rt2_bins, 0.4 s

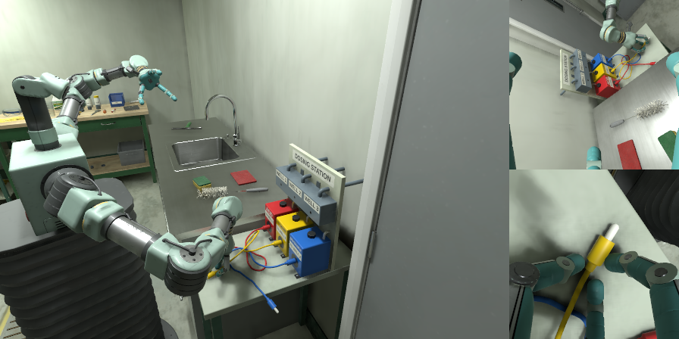R 369 -331 866, -24 6 -97, -7 99 8, 23, tips 0 -19 146, 17 10 146, -16 11 145. L 445 197 1391, 2 -93 -38, -89 16 -43, 142, tips 0 82 147, 71 -41 147, -71 -41 147. Base. Camera 51 -1006 1580, 54 73 -42, 80 -60 -2

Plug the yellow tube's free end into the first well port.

0 128 128 128 128 128 128 228 128 129 129 127 127 128 131 126 128 128 128 128 128 128 128 0 128 128 128 128 128 128 128 128 128 128 128 128
